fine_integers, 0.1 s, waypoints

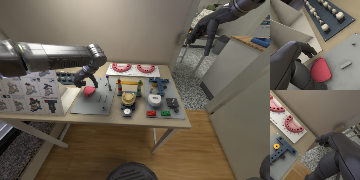R 507 -358 1107, 0 0 -100, 100 0 0, 96, tips 15 -12 123, 21 106 124, 4 106 125, -13 107 122, -28 104 102. L 599 161 870, 0 0 -100, -24 -97 0, 79, tips 15 0 124, 24 -94 125, 7 -94 125, -10 -40 66, -21 -39 59. Base. Camera 173 -19 1247, 67 -16 -73, -20 -98 4
50665,-35789,110729,-22190,-22183,4,9600,1493,-1202,12307,2112,10563,12425,394,10632,12533,-1256,10667,12163,-2815,10435,10223,59909,16066,87023,-31165,3721,43,7864,1518,-1,12428,2369,-9355,12539,654,-9376,12525,-1009,-4019,6607,-2138,-3921,5918,0,0,0

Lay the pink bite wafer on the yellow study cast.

50706,-35789,110679,-22202,-22187,3,9600,1492,-1200,12307,2112,10562,12425,393,10631,12533,-1256,10666,12164,-2815,10434,10224,59948,16262,85423,-31164,3723,17,7842,1520,2,12424,2376,-9380,12543,659,-9386,12525,-1013,-4028,6598,-2167,-3891,5838,0,1,-1
